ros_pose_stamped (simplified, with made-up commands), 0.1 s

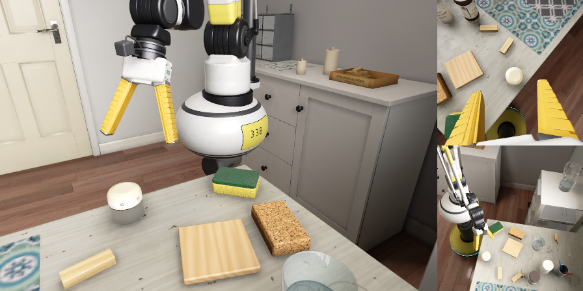R 174 -457 162, 9 -34 -93, -84 -52 11, 111. Camera 657 -753 394, -61 68 -42, 75 66 -2
pose: {position: {x: 0.1737, y: -0.4570, z: 0.1618}, orientation: {x: 0.864, y: -0.470, z: 0.123, w: 0.132}}
gripper: {position: 0.1109}

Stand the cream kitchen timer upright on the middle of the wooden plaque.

pose: {position: {x: 0.1680, y: -0.4789, z: 0.1238}, orientation: {x: 0.830, y: -0.532, z: 0.130, w: 0.105}}
gripper: {position: 0.1110}
